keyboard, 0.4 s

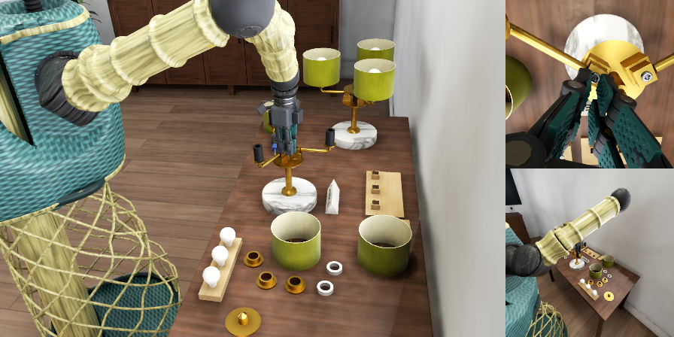R 49 715 1237, 0 100 0, 50 0 87, 9. Base. Camera 937, -4 53 84, 100 7 0

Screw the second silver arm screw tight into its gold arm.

> a4 s5 e20 x9
